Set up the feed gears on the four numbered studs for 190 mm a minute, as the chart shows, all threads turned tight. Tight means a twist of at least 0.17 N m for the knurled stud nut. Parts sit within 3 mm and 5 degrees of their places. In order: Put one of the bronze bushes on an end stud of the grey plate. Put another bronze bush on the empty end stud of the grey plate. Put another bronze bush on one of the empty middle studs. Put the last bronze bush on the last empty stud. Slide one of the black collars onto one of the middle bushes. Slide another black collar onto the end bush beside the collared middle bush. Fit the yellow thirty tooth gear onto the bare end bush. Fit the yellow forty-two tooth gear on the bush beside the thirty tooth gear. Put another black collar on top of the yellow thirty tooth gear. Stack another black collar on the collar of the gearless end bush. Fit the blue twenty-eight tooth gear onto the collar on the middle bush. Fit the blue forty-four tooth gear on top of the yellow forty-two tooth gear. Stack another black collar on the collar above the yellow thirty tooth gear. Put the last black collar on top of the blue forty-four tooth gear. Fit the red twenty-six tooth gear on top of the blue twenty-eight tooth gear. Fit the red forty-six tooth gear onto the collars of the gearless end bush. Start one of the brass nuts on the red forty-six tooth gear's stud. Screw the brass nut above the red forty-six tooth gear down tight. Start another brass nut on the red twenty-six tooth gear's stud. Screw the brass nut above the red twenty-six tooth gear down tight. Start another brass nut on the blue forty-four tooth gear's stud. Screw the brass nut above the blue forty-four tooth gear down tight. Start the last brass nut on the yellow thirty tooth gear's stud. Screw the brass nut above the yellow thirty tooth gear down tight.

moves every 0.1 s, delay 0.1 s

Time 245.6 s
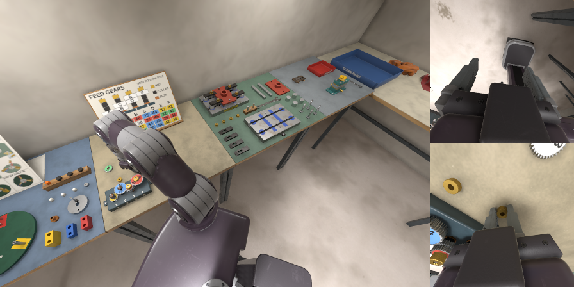C554 R398703354500600500510500600022e431591328 L380649196501600500531500595094e423537195 E428554

R487481482501441500500
R485476477500440500500
R487474473500440500500
R489474471500440500500e500482479 Le499500501
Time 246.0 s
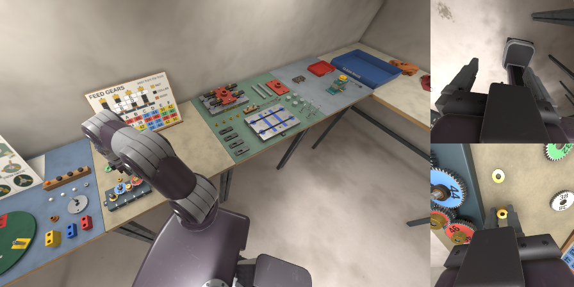C554 R393697348500600500440500580022e429586322 L380649196501600500531500595094e423537195 E428554

R493475469500440500500
R496476468499440500500
R501479467499440500500
R504482467499440500500
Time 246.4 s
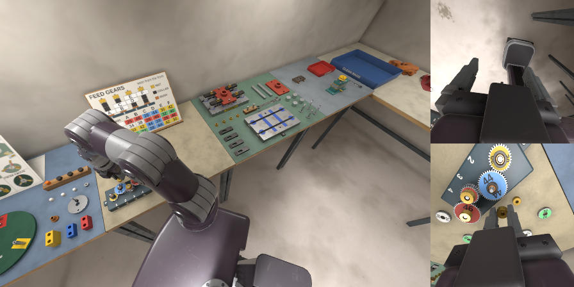C554 R388685333500600500400500494022e429577313 L380649196501600500531500595094e423537195 E428554

R506491473500440500500
R506500481500444500500
R505503490499464500500
R502501497
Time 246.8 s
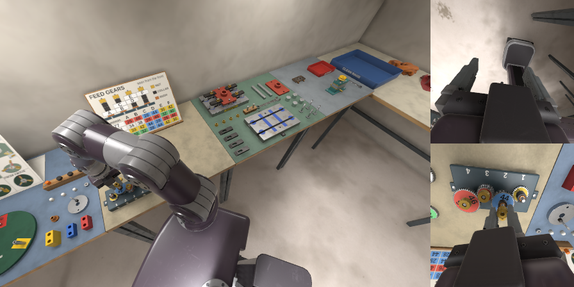C554 R390683323500600500436500423022e430571307 L380649196501600500531500595094e423537195 E428554

R501499500500498500500
R501499501
R501499500
hold
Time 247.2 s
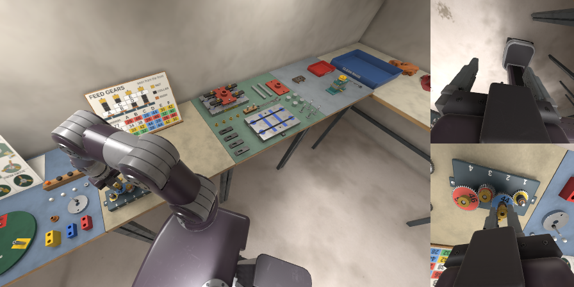C554 R391683323500600500440500420022e430571306 L380649196501600500531500595094e423537195 E428554

R500500500
R500502500
R501504500
R501505500
R501504500
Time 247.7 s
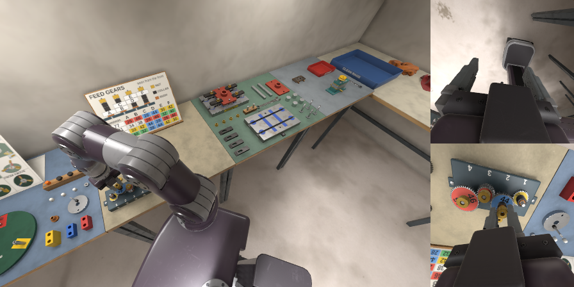C554 R390684323500600500440500420022e430572307 L380649196501600500531500595094e423537195 E428554

hold
hold
hold
R501500500
R501501500500504500500
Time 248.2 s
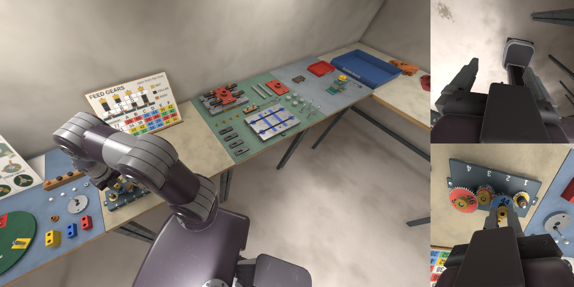C554 R390685323500600500440500420022e430573307 L380649196501600500531500595094e423537195 E428554

R501501500500525500500
R501500500500547500500
R501500500500558500500
R501500500500560500500
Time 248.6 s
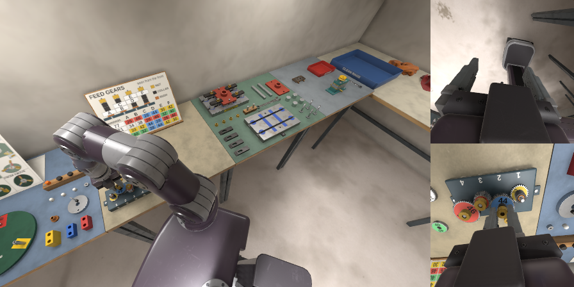C554 R390686323500600500411500455022e429574307 L380649196501600500531500595094e423537195 E428554

R501500500500560500500
R501500499500561500500
R501500499500561500500
R501500500500561500500
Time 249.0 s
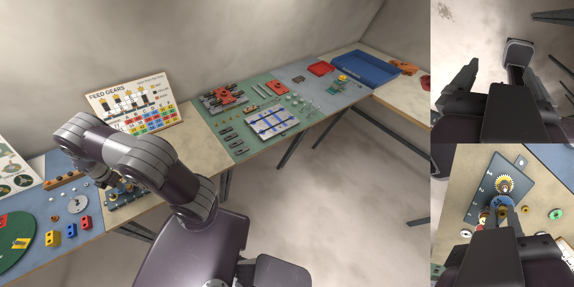C554 R390686323500600500404500529022e429574307 L380649196501600500531500595094e423537195 E428554

R501500500500561500500
R501500500500560500500
R501500500500560500500
R501500500500561501500
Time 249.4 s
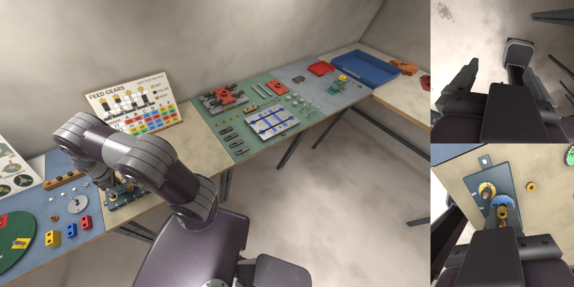C554 R390686323500600500472500596022e429573307 L380649196501600500531500595094e423537195 E428554

R501500500500561501500
R501500500500561500500
R501500500499561500500
R501500500499561500500
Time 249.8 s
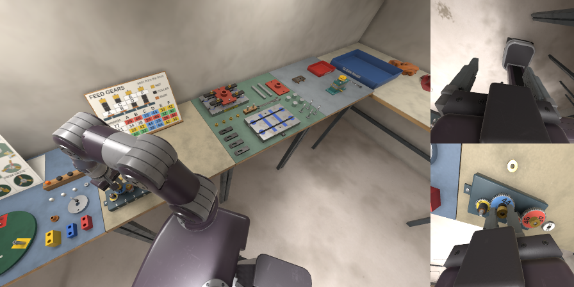C554 R390686323500600500556500583022e429573307 L380649196501600500531500595094e423537195 E428554

R501500500500560500500
R501500500500560500500
R501500500500561500500
R501500500500561500500
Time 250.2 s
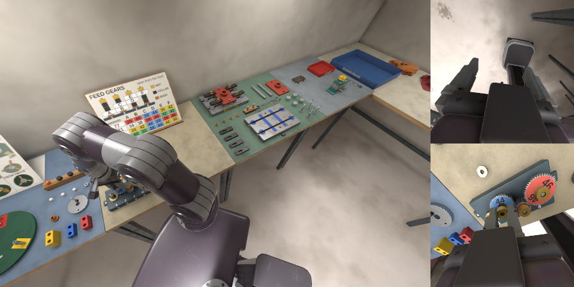C554 R390686323500600500600500510022e429573307 L380649196501600500531500595094e423537195 E428554

R501500500500561500500
R501500500500561500500
R501500500500560500500
R501500500500560500500
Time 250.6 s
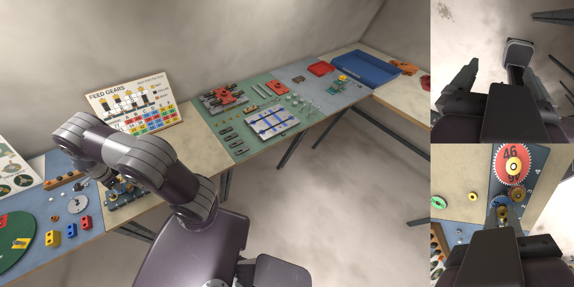C554 R390686323500600500578500437022e429573307 L380649196501600500531500595094e423537195 E428554

R501501500500561500500
R501501500500557500500
R501500500500536500500
R501500500500514500500
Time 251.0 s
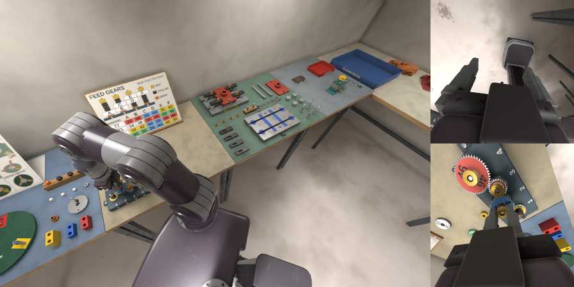C554 R390686323500600500504500400022e428573307 L380649196501600500531500595094e423537195 E428554

hold
hold
R501500500500475500510
R501500500500451500506
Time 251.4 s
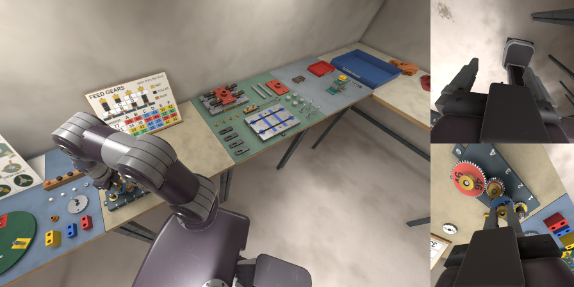C554 R390686323500600500491500400022e429573307 L380649196501600500531500595094e423537195 E428554

R501500500500440501500
R501499500500439501500
R501499500500439500500
R501499500500439500500
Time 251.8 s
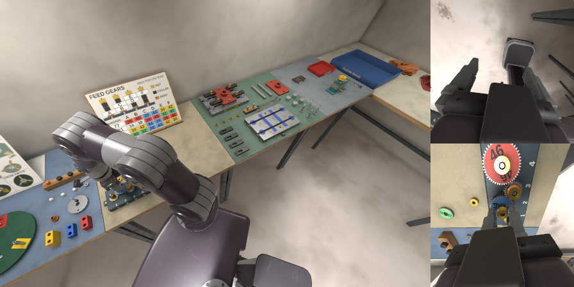C554 R390686323500600500572500430028e429573307 L380649196501600500531500595094e423537195 E428554

R501499500500439500500e502503499 Le499501500
R501499500500440500500
R501499499500440500500
R501499499500439500500
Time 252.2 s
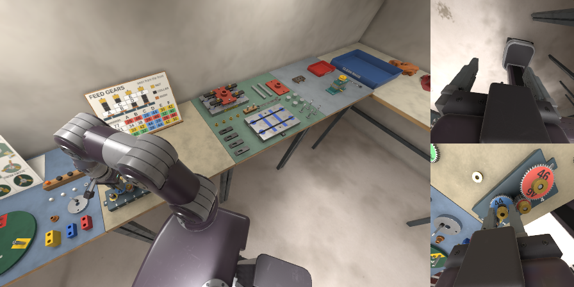C554 R390686323500600500599500511028e429574307 L380649196501600500531500595094e423537195 E428554

R501499500500439500500
R501499500500439500500
R501499500500440500500
R501499500500440500500
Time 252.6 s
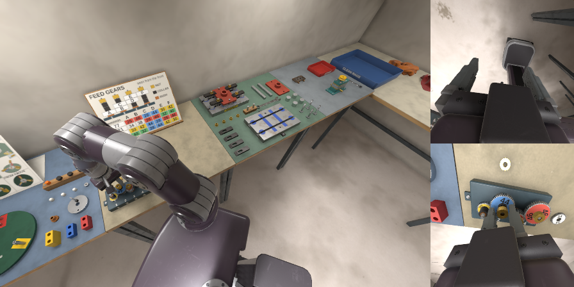C554 R390686323500600500555500584028e429574307 L380649196501600500531500595094e423537195 E428554

R501499500500439500500
R501499500500439501500
R501500500500439501500
R501499500501439500500
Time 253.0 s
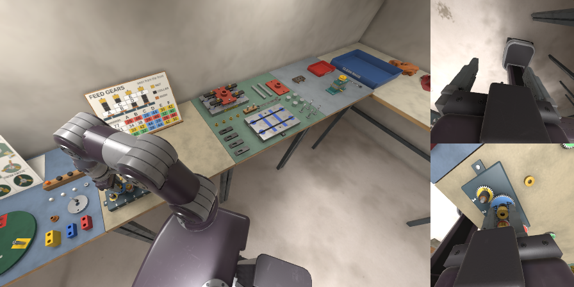C554 R390686323500600499471500596028e429574307 L380649196501600500531500595094e423537195 E428554

R501499500501439500500
R501499500500440500500
R501499500500440500500
R501499500500439501500
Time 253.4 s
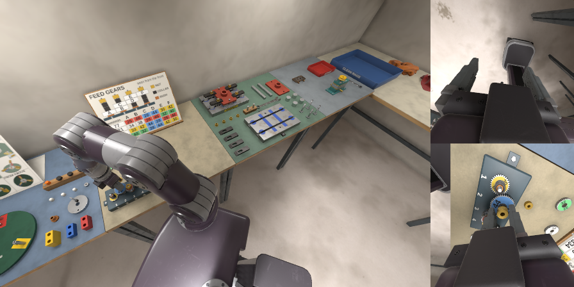C554 R390686323500600500408500538028e429574307 L380649196501600500531500595094e423537195 E428554

R501500499500439501500
R501500500500440500500
R501499500501440500500
R501499500501447500472
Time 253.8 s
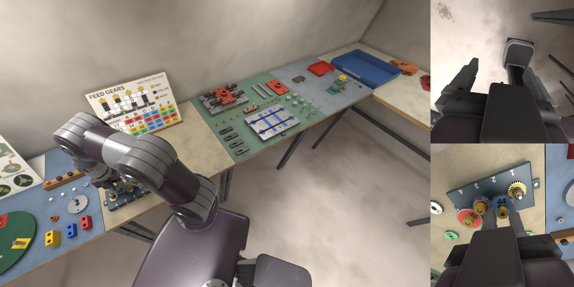C554 R390686323500600500411500453028e429574307 L380649196501600500531500595094e423537195 E428554

R501499500500488500500
R501499500500533500500
R501499500500556501500
R501499500500560501500
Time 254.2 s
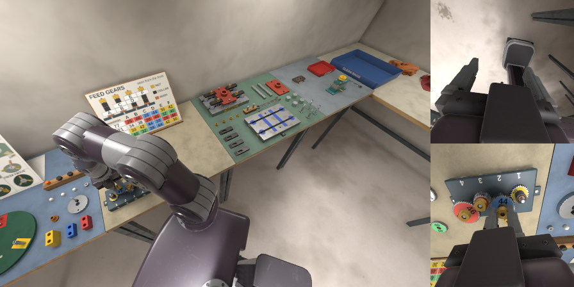C554 R390686323500600500411500454022e429574307 L380649196501600500531500595094e423537195 E428554

R501499500499561500500
R501499500499561500500
R501499500500561500500
R501499500500561500500
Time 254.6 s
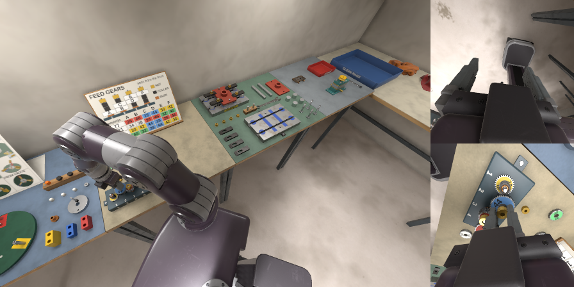C554 R390686323500600500408500539022e429574307 L380649196501600500531500595094e423537195 E428554

R501499500500561500500
R501499500500561500500
R501499500500560500500
R501499500500560500500
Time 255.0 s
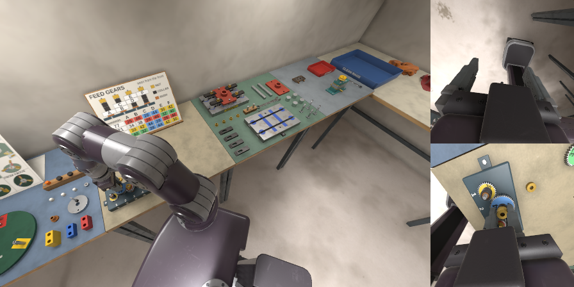C554 R390686323500600500462500592022e429573307 L380649196501600500531500595094e423537195 E428554

R501499500499561500500
R501499500499561500500
R501499500500561500500
R501499500500561500500
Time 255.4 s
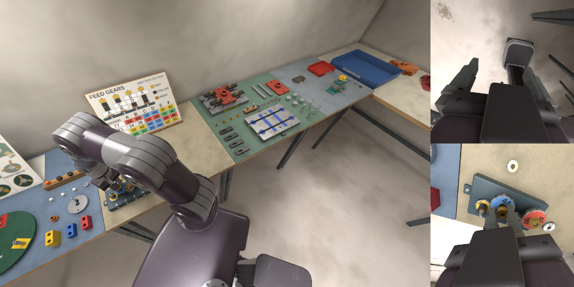C554 R390686323500600500556500583022e429574307 L380649196501600500531500595094e423537195 E428554

R501499500500561500500
R501499500500560500500
R501499500500560500500
R501499500500561500500
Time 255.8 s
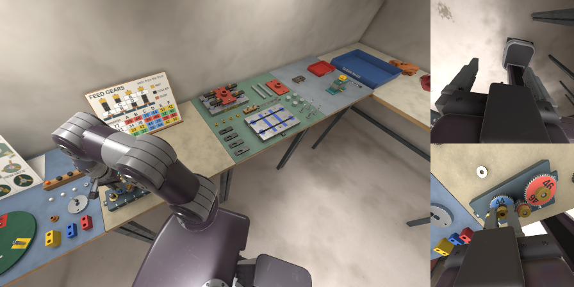C554 R390686323500600500600500510022e429574307 L380649196501600500531500595094e423537195 E428554

R501499500500561500500
R501499500500561500500e503503499 Le499500501
R501499500500561500500
R501499500500561500500
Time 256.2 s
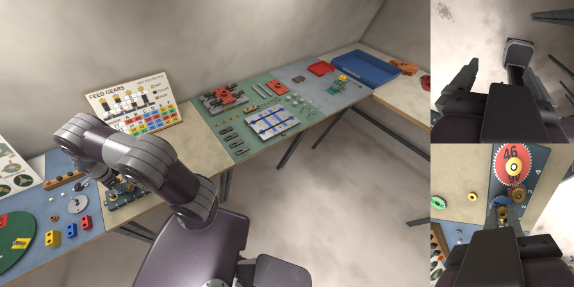C554 R390687323500600500578500437022e429574307 L380649196501600500531500595094e423537195 E428554

R501499500500560500500
R501499500500556500500
R501499500500536500500
R501499500500514500500
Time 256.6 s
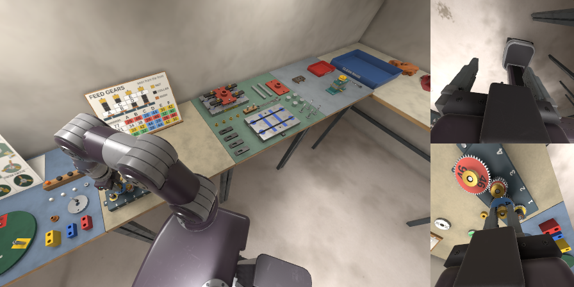C554 R390687323500600500497500400022e429574307 L380649196501600500531500595094e423537195 E428554

hold
hold
R501499500500476500510
R501499500500451500506
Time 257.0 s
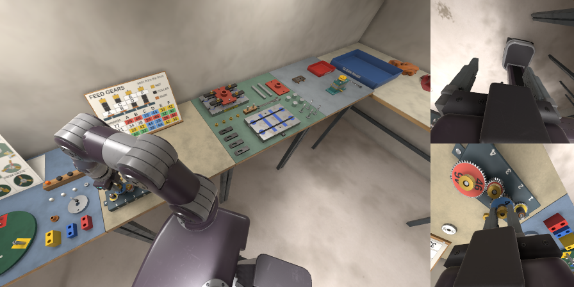C554 R390687323500600500495500400026e429574307 L380649196501600500531500595094e423537195 E428554

R501499499500440500500
R501499499500440501500
R501499500500440501500
R501499500500439500500
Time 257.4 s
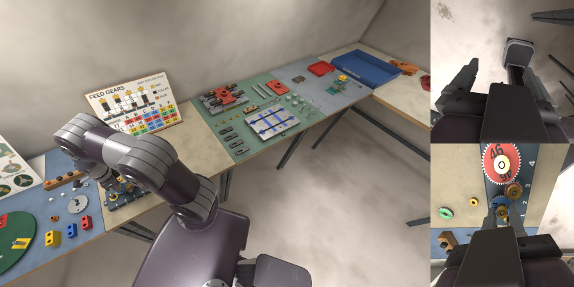C554 R390687323500600500571500430028e429574307 L380649196501600500531500595094e423537195 E428554

R501499500500439500500
R501500500500439500500
R501500500500439500500
R501499500500439500500
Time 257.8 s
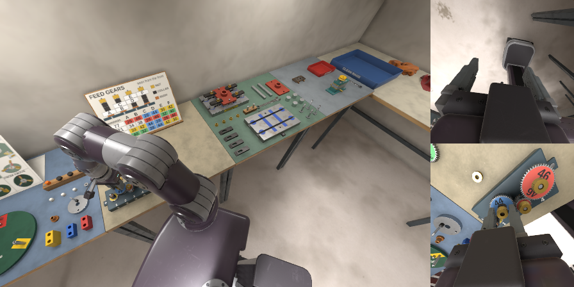C554 R390687323500600500599500511028e429574307 L380649196501600500531500595094e423537195 E428554

R501499500500440500500
R501499500501440500500
R501499500501439500500
R501499500500439500500
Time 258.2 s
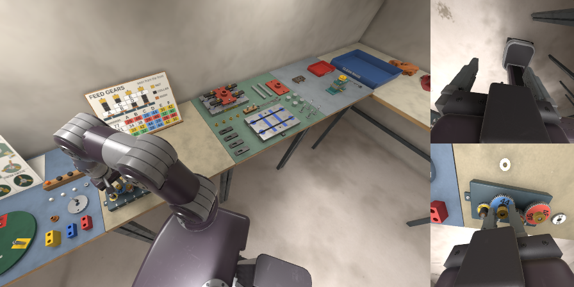C554 R390687323500600500555500583028e429574307 L380649196501600500531500595094e423537195 E428554

R501499500500440500500
R501499500500440500500
R501499499500439500500
R501499500500439500500
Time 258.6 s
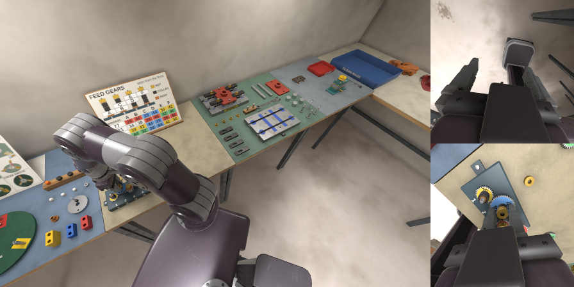C554 R390687323500600500471500596028e429574307 L380649196501600500531500595094e423537195 E428554

R501500500500439500500
R501500500500439500500
R501499500500440501500
R501499500500440501500
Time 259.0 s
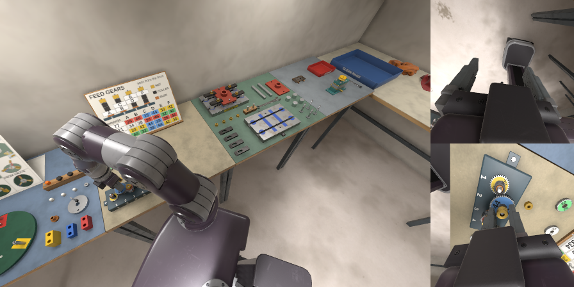C554 R390687323500600500412500548028e429574307 L380649196501600500531500595094e423537195 E428554

R501499500501439500500
R501499499501439500500
R501499499500439500500
R501499500500448500472
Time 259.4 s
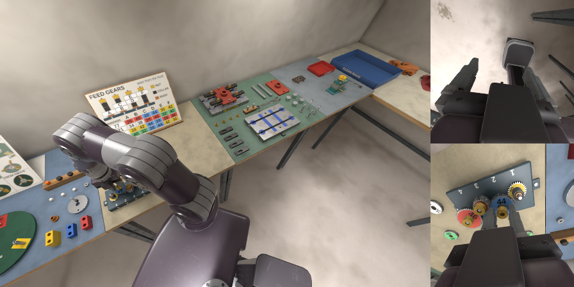C554 R390687323500600500412500453028e429574307 L380649196501600500531500595094e423537195 E428554

R501499500500488501500
R501499500500533501500
R501499500500556500500
R501499500500561500500
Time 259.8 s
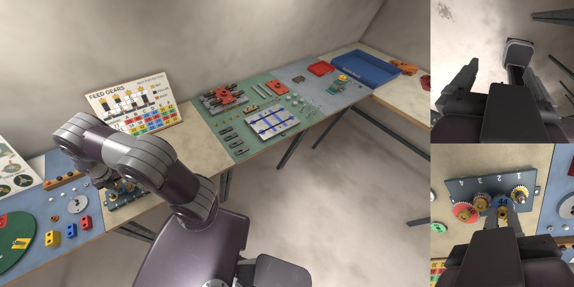C554 R390687323500600500411500454022e429574307 L380649196501600500531500595094e423537195 E428554

R501499500500561500500
R501499500500561500500
R501499500500561500500
R501499500499560500500
